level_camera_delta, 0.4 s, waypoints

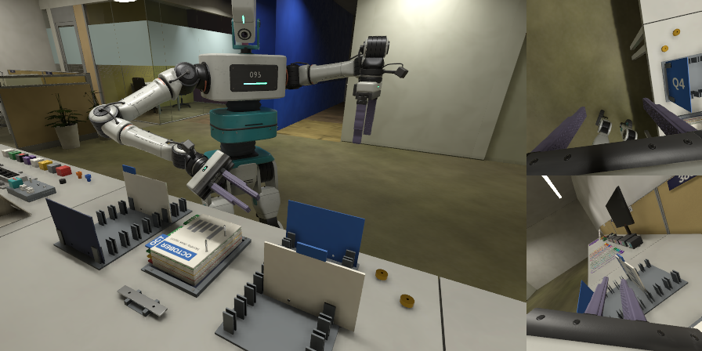R -29 315 604, 77 25 -59, -60 61 -52, 27. L 326 211 877, 0 100 0, -53 0 -85, 128. Base. Camera 512, 0 38 93, 100 -1 0

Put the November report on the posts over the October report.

R482530439478473538500 L500500500500500500500 B500500500
